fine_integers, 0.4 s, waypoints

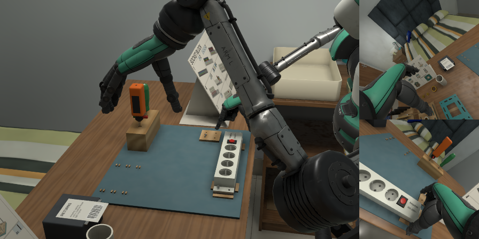R 390 -331 90, 0 0 -100, 100 0 0, 70, tips 15 -12 123, 15 102 125, 6 44 74, -10 40 66, -21 39 60. L 496 299 462, 1 -1 -100, -100 0 -1, 96, tips 15 12 123, 21 -106 124, 4 -106 125, -13 -107 122, -28 -104 102. Base. Camera 287 948 775, 20 -87 -45, -98 -20 -3
38972,-33133,8989,22257,22157,-17,7014,1485,-1210,12289,1535,10243,12479,619,4365,7450,-953,4026,6617,-2120,3925,5956,49632,29886,46208,22223,-22204,113,9600,1506,1198,12309,2107,-10568,12422,400,-10623,12529,-1252,-10687,12155,-2814,-10439,10221,0,0,0

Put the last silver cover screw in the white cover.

39619,-33493,10684,21984,22408,-23,4458,1499,820,11726,1536,9039,12511,625,4342,7473,-964,4049,6562,-2100,3936,5960,49628,29899,46207,22223,-22205,113,9600,1506,1198,12309,2107,-10568,12422,400,-10623,12529,-1252,-10687,12155,-2814,-10439,10221,2,6,0
